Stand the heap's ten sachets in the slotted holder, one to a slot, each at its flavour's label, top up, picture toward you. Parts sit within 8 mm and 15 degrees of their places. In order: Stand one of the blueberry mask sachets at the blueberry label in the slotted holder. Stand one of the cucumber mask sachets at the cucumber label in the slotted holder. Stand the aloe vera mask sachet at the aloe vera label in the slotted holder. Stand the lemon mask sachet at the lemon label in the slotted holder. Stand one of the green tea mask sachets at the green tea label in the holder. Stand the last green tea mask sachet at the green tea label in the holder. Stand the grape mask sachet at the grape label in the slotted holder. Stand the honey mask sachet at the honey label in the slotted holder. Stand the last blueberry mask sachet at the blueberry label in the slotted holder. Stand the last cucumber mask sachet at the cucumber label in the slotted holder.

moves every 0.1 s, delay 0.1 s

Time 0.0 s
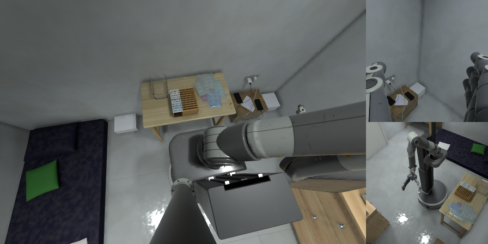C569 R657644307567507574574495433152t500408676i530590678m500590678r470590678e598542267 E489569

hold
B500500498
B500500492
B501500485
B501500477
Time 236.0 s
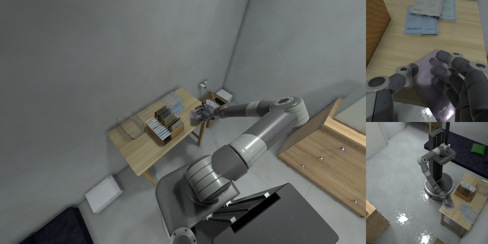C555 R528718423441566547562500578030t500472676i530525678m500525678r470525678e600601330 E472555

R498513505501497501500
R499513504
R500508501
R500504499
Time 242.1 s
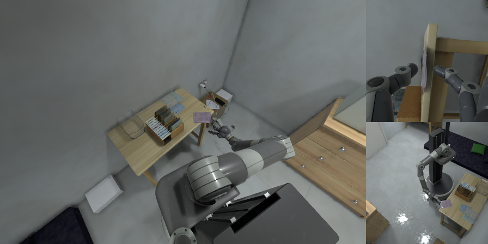C555 R561734416444504583504600498030t500471676i530621661m500524678r470623658e607644315 E472555

R492500510499501501500i500504496r500501499
hold
hold
Rt500503500i500503497m500497500
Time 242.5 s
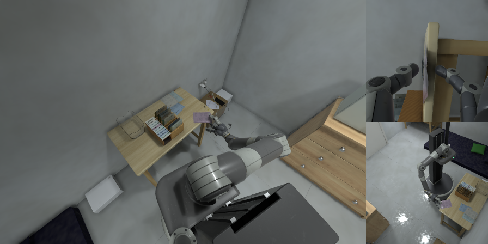C555 R558734419445504583502600497030t500472675i530621660m500526678r470624657e606644316 E472555

Rt500504500m500496500
hold
Rt500504500m500496500
Rt500504500m500496500
Rt500504500m500496500
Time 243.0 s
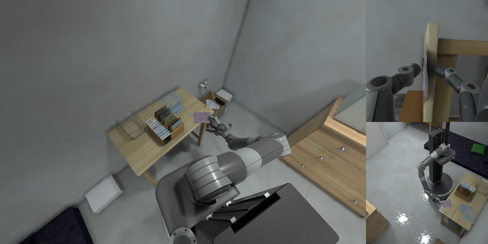C555 R558734419445504583502600497022t500476675i530621661m500521678r470624657e606644316 E472555

Rt500504500m500496500
Rt500504500m500496500
Rt500504500m500496500
Rt500504500m500496500
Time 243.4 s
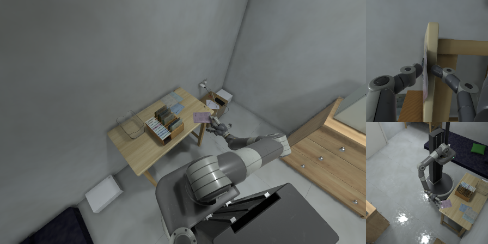C555 R558734419445504583502600497013t500481675i530621661m500517678r470624657e606644316 E472555

Rt500504500m500496500
Rt500504500m500496500
Rt500504500m500496500
Rt500504500m500496500
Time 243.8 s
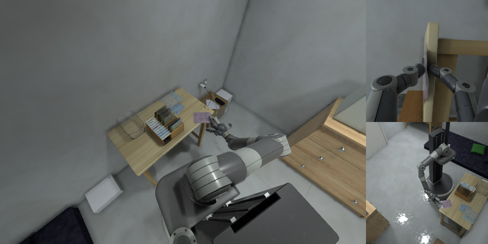C555 R558734419445504583502600497004t500485675i530621661m500512678r470624657e606644316 E472555

Rt500504500m500496500
Rt500504500m500495500
Rt500505500m500494500
Rt500505500m500493499
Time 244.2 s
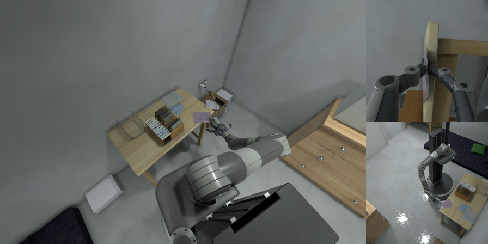C555 R558734419445504583502600497001t500487676i530621661m500511679r470624657e606644316 E472555

Rt500503498i500503497m500493497r500499501
Rt500505498i500501499m500492496r500496504
Rr500495505
Ri500501499m500492497r500493506
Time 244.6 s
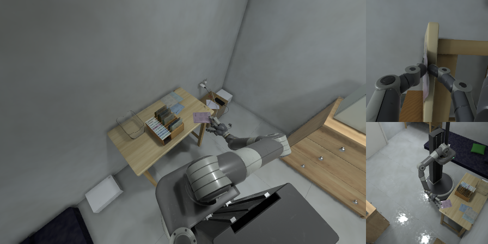C555 R558734419445504583502600497001t500487677i530619662m500511680r470623658e606644316 E472555

Ri500501499r500498502
hold
Rr500500499
R500499500r500499500
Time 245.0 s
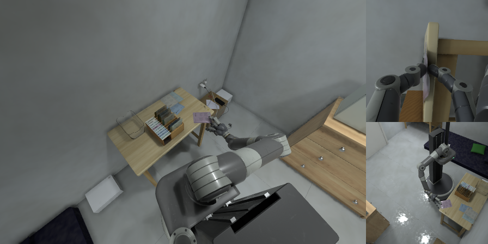C555 R558734419445504583502600497001t500487677i530617664m500512680r470619662e606644316 E472555

R500494501498501498500
R500488501496501496500r500498502
R499482500494500495500r500498502
R499479500491499494500
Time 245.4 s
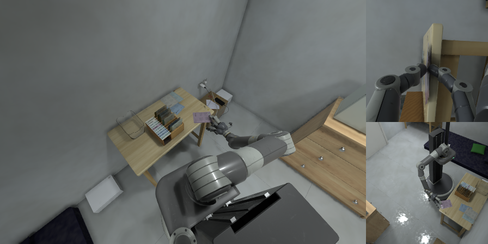C555 R558730419446511583507599492001t500487677i530617664m500512680r470617663e608635316 E472555

R498474501488499492500r500499500
R497470501486498491500
R496470501484497491500r500501499
R495472502484496491500i500504497e479430518
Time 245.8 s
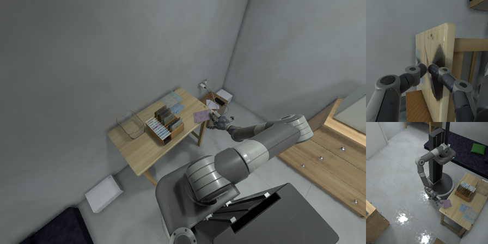C555 R557718419447535577520594472001t500488677i530617664m500512680r470616663e606607322 E472555

R493472503484496490500
R492472503484496489500
R490472504485496489500
R488471505487496488500
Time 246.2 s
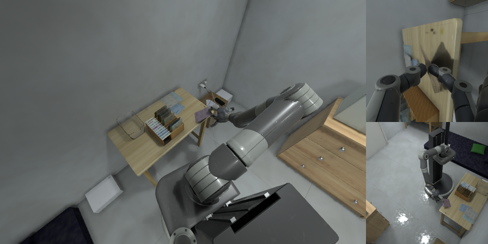C555 R554707420450559563536581453002t500488677i530619662m500513680r470617663e591578330 E472555

R486471505488496486500
R485470505489496485500
R484470505490497484500
R483470505492498483500e441461502
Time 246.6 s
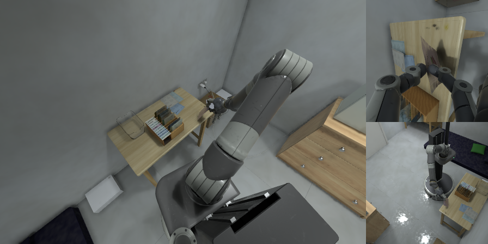C555 R548694421463578550554562443001t500488677i530620662m500512680r470617663e566557334 E472555

R483473505494498484500e446469499
R485476505496498485500t500504499e447475499
R486479504497499486500e448479498
R486481504499500488500e453484497
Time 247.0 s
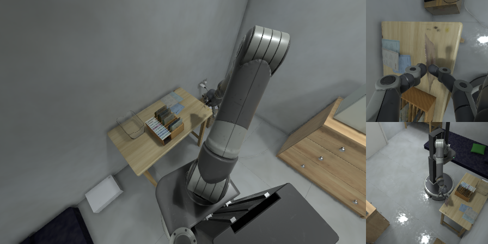C555 R542683423481587545567545441001t500488677i530620662m500512680r470617663e544545333 E472555

R487483503500500489500e456487496
R489484502499500489500e456490495
R489486503500500490500
R489487503501501490500m500492497
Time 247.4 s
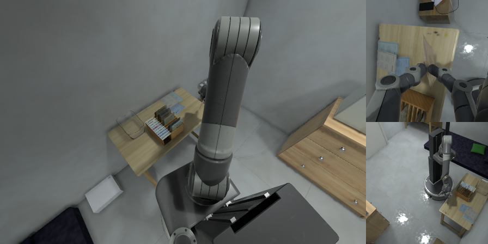C555 R537676424495589545573534441001t500488677i530620662m500512680r470617663e527539330 E472555

R490488502501501491500
R489488502501501491500
R489489502501501491500
R488488502501501491500
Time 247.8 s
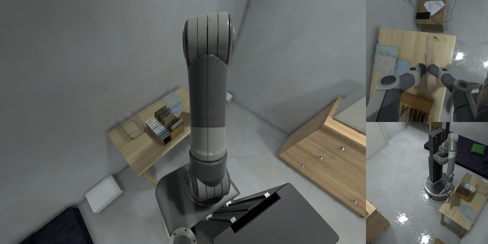C555 R533670425507588547576525441001t500488677i530620662m500512680r470617663e510538327 E472555

R488489502502501492500
R487489502502501492500
R488489502502502491500
R485489503503502491500
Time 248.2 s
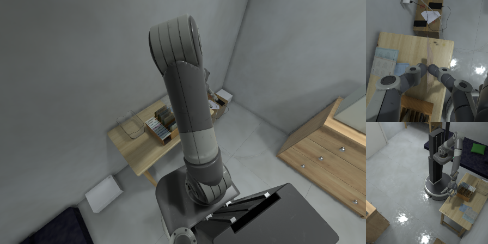C555 R528665426518585549578518440000t500488677i530620662m500512680r470617663e492540322 E472555

R483489503503502491500
R483489503504502491500
R482489504504502491500
R478488504505503491500
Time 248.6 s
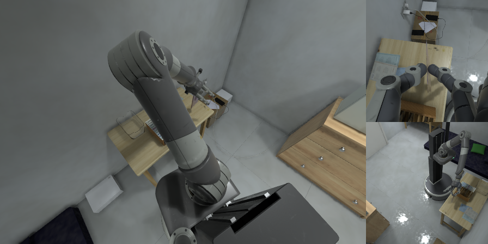C555 R521660427530579553578512439001t500488677i530620662m500512680r470617663e472547316 E472555

R472486505506504490500
R468486505506504489500e442542475
R467487506506503490500
R470488506507504491500
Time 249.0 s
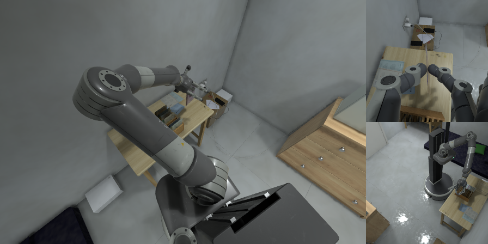C555 R508653429543569558576506435001t500488677i530620662m500512680r470617663e449563305 E472555

R474491505506503493500
R480494503504502495500
R492498501
hold
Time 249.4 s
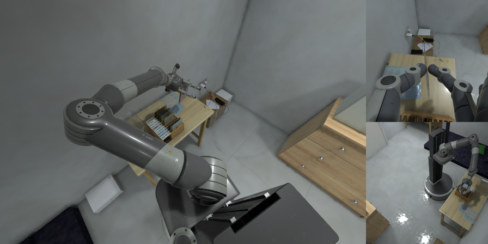C555 R500650431550562560574505433001t500488677i530620662m500512680r470617663e438576299 E472555

R500501500
hold
R500500500
hold
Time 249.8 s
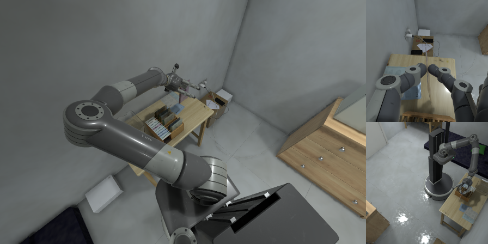C555 R499650431550562560574505433001t500488677i530620662m500512680r470617663e438577299 E472555

hold
hold
hold
hold
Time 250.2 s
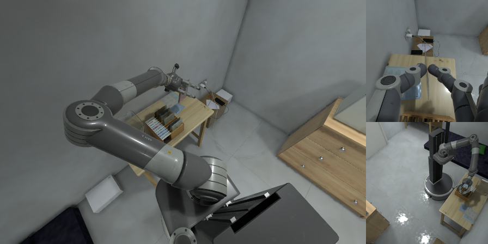C555 R499650431550562560574505433001t500488677i530620662m500512680r470617663e438577299 E472555

hold
hold
hold
hold
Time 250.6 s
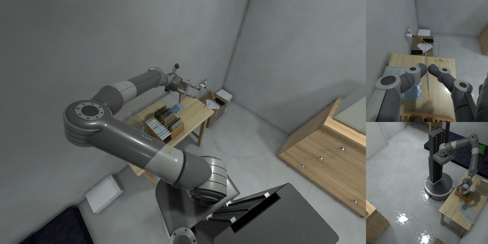C555 R499650431550562560574505433001t500488677i530620662m500512680r470617663e438577299 E472555

hold
hold
hold
hold
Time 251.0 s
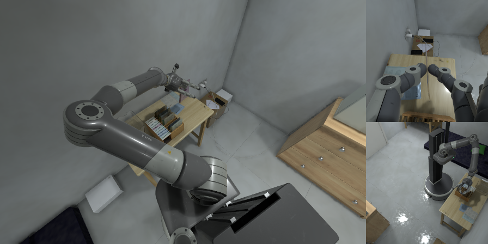C555 R499650431550562560574505433001t500488677i530620662m500512680r470617663e438577299 E472555

hold
hold
hold
hold
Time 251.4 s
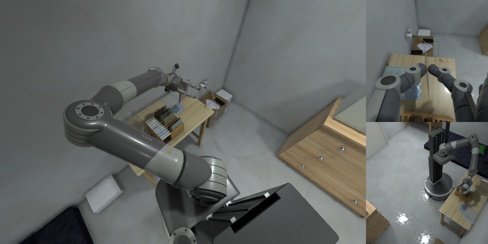C555 R499650431550562560574505433001t500488677i530620662m500512680r470617663e438577299 E472555

hold
hold
hold
R496500496500501500500
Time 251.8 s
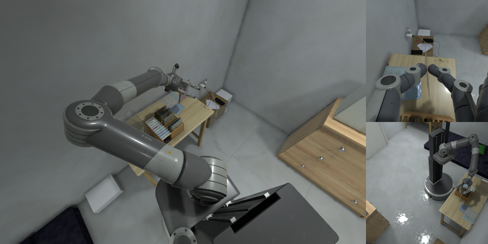C555 R499650431550562560574505433001t500488677i530620662m500512680r470617663e438577299 E472555

R492499492499503501500
R487499488499504501500
R485499485499504501500
R481500481499503501500
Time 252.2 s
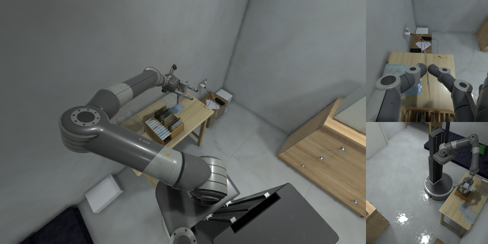C555 R494650425552563557571505430001t500488677i530620662m500512680r470617663e435580293 E472555

R478500478498503501500
R476500475498504501500
R474500473499504501500
R473500473499504500500
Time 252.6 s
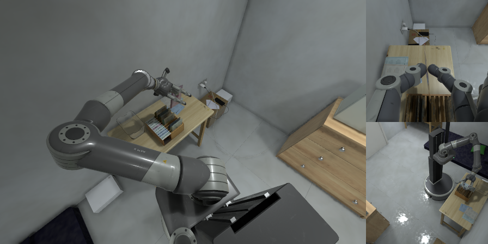C555 R484650414554565553567505426001t500488677i530620662m500512680r470617663e432583282 E472555

R474501474498504500500e496506477
R478504478498503501500e498504482
R482507482498503501500e498506486
R485510486499503501500
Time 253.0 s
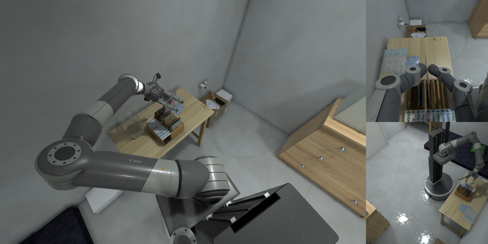C555 R474652404555567549564504423001t500488677i530620662m500512680r470617663e431586273 E472555

R488514490499503501500
R493517494
R496519497
R498520499
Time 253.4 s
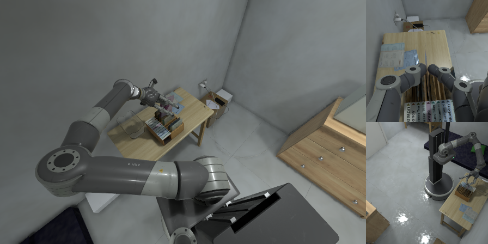C555 R470659401556568547561504421001t500488677i530620662m500512680r470617663e429591271 E472555

R499519500
R499516501
R500513501
R500511501
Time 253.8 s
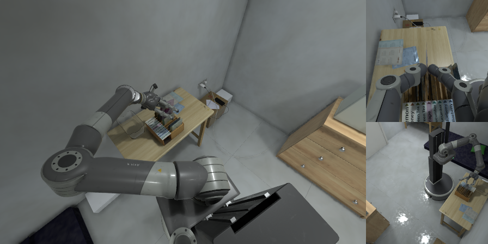C555 R470666401556568547561504421001t500488677i530620662m500512680r470617663e428595273 E472555

R500509500
R500508500
R500509500
R500510500
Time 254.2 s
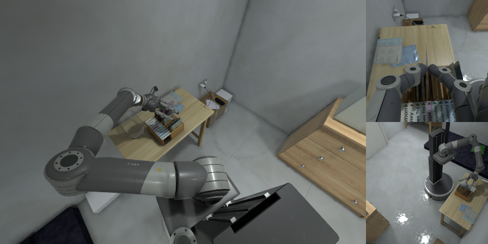C555 R470670401556568547561504421001t500488677i530620662m500512680r470617663e427597273 E472555

R500509500
R502507502
R504506504
R505505505
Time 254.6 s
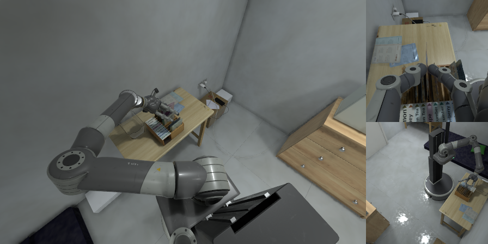C555 R470674402556568547561504421001t500488677i530620662m500512680r470617663e427599275 E472555

R505504504
R503505502
R501507500
R498508498
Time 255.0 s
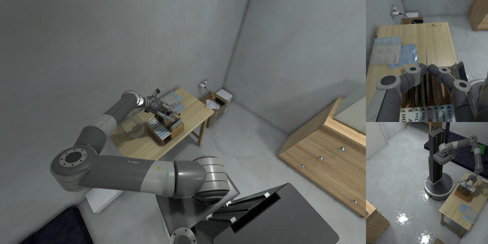C555 R472676403556568547561504421000t500488677i530620662m500511680r470617663e427600276 E472555

R497510496
R494511493
R492510490
R494506493
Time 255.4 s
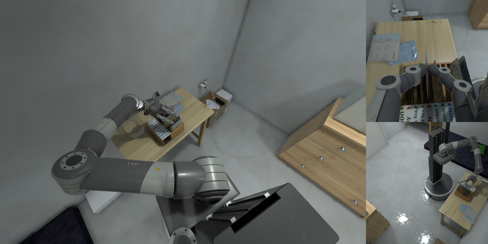C555 R469681400556568547561504421000t500488677i530620662m500511680r470617663e426603273 E472555

hold
hold
R500500500
hold
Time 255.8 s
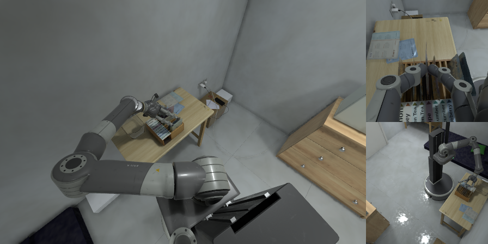C555 R469682400556568547561504421000t500488677i530620662m500511680r470617663e426604273 E472555

hold
hold
hold
hold
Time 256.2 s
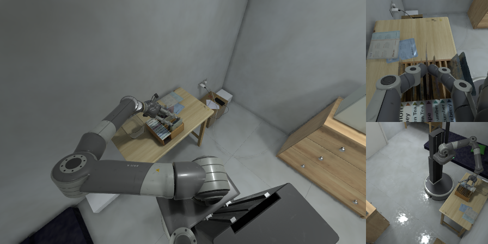C555 R469682400556568547561504421000t500488677i530620662m500511680r470617663e426604273 E472555

Rr500501500
Rt500501499i500502498m500496498r500502498
Rt500496499i500504496m500502498r500505496
Rt500493499i500505496m500506498r500505495
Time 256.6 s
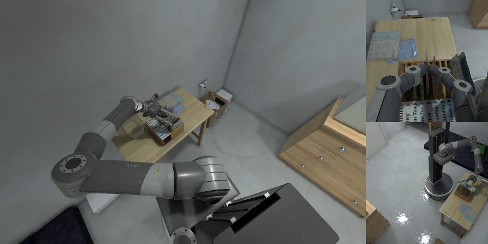C555 R469682400556568547561504421000t500487677i530619662m500511679r470618663e426604273 E472555

Rt500492499m500507499
Rt500495500r500505496
Rr500505496
Rt500499500i500501499
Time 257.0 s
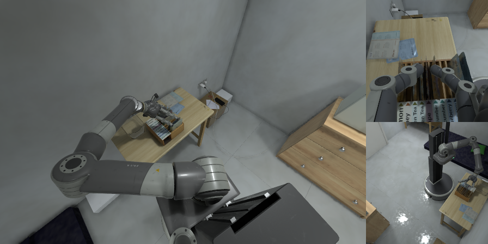C555 R469682400556568547561504421013t500481676i530624658m500517678r470621660e426604273 E472555

R500498500i500501499r500504496
R500486500r500502498
R500475500
R501480500
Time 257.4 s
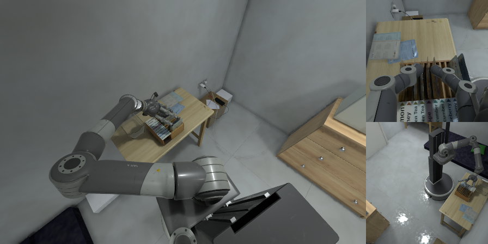C555 R469676400556568548562504421014t500480676i530625657m500517678r470624657e427601272 E472555

hold
hold
hold
hold
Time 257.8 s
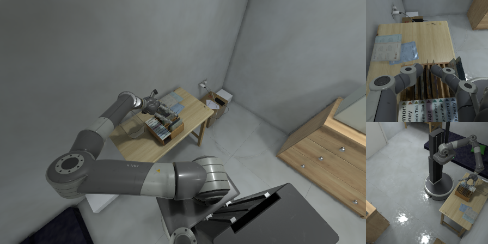C555 R469674400556568547561504421014t500480676i530625657m500517678r470625657e427600272 E472555

hold
Rt500490504i500495504m500511503r500495504
Rt500469508i500485512m500533507r500485512
Rt500446505i500474517m500546505r500475517
Rt500439498i500472517m500558498r500472517
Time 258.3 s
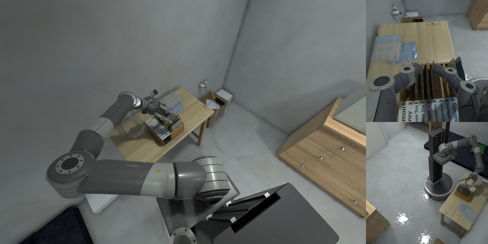C555 R469674400556568547561504421047t500465681i530617663m500536684r470617664e427600272 E472555

Rt500454494i500478511m500539495r500478511
Rm500528494
Rt500484495i500495502m500514496
hold
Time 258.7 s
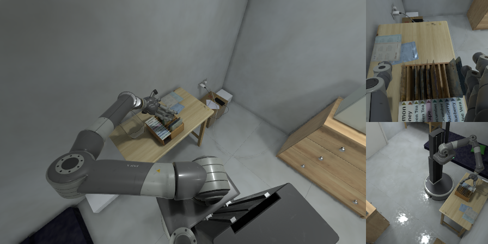C555 R469674400556568547561504421148t500414678i530591677m500585680r470591678e427600272 E472555

R500500502499499501500t500499498i500495501m500498499r500495501
R500500513496494504500t500511499i500487500m500489499r500487500e506474518
R500499525493489508500i500488500
R499499530492487510500t500510499i500489499m500490499r500489499
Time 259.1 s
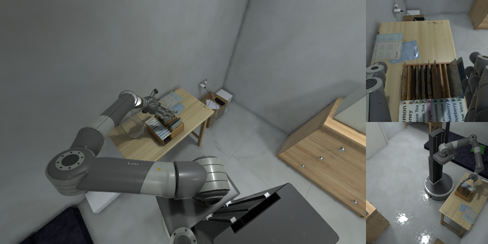C555 R469675404551572548566503425143t500415677i530582679m500582679r470582679e430590280 E472555

R499499530492486510500t500508500i500489500m500489500r500489500
R498499529493485511500t500507500i500488500m500488500r500488500
R499500529494485511500t500506499i500488500m500488500r500487500
R499502528495484510500t500507499i500488500m500488500r500488500
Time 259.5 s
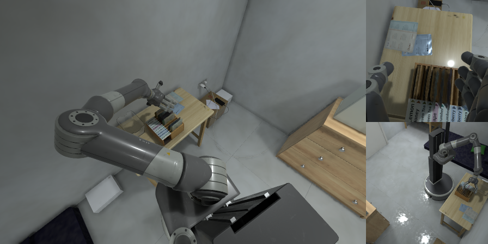C555 R467675417529583547580506440121t500425677i530568678m500568678r470568678e442570299 E472555

R498504527496483509500t500507499i500488500m500488500r500488500
R498504525497484508500t500508500i500488500m500488500r500488500
R499504522498484508500t500509500i500488500m500488500r500488500
R499505520499484507500t500510500i500488500m500488500r500488500
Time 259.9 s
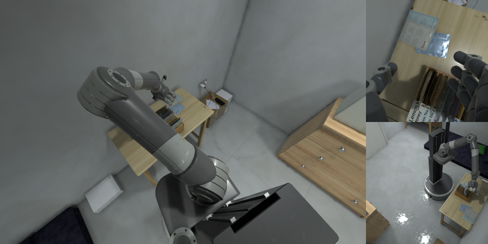C555 R466677428508588546591512460099t500432676i530554678m500555678r470554678e461557318 E472555

R499505520500485506500t500511500i500488500m500488500r500488500
R499506518500486505500t500511500i500488500m500488500r500488500
R499507516501486505500t500511500i500488500m500488500r500488500
R499507515501486505500t500511500i500488500m500488500r500488500
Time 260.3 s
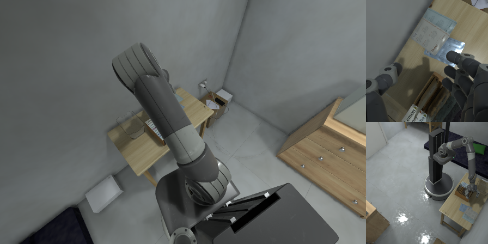C555 R466680436492589546596519480074t500443676i530541678m500541678r470540678e479554332 E472555

R499508515502486505500t500512500i500488500m500488500r500488500
R498509515502486504500t500512500i500495500m500494500r500495500
R499509514503487503500t500512500i500495500m500495500r500495500
R499510513504487504500t500512500i500496500m500496500r500497500
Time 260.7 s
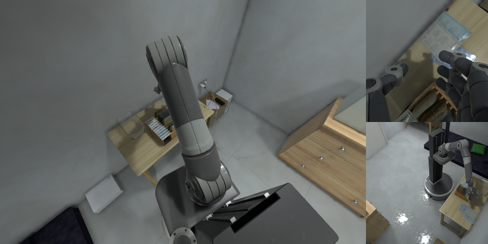C555 R465684443478587545597524501050t500456676i530529678m500529678r470529678e495556343 E472555

R499510513504487504500t500512500
R500510514504487503500t500505500i500499500m500499500r500499500
R498511513505487503500t500501500i500498500m500498500r500498500
R498511513506487503500t500503500i500499500m500499500r500499500
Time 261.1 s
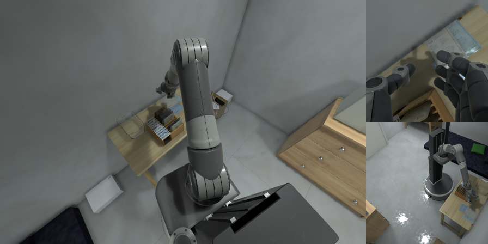C555 R464688449467583545594527521036t500467676i530526678m500526678r470526678e512562353 E472555

R500511513506487502500t500502500
R499512514507486502500
R498513514508486502500t500501500
R500513515510486502500t500502500
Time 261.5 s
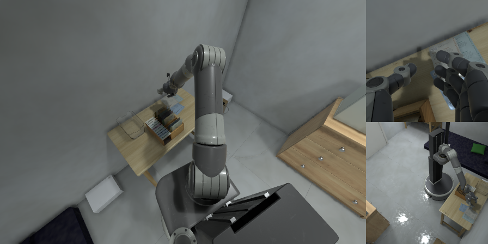C555 R464693455456578545587525542034t500468676i530525678m500525678r470525678e528573360 E472555

R499512516511485502500t500504500i500501500m500501500
R499513516511485502500t500502500i500500499m500499500
R499514516511485501500i500499500
R499513516512486500500t500501500i500501500m500501500
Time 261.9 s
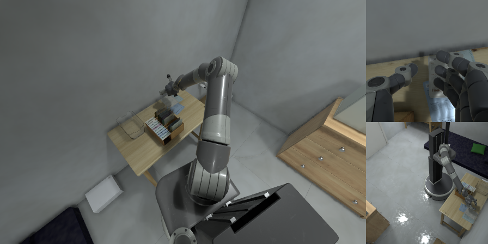C555 R463698462445570545575518564031t500471676i530525678m500525678r470525678e542590365 E472555

R499513515513486500500i500501500m500501500
R499514515513486499500i500501500
R499513514511487499500t500501500
R498508508507492500500
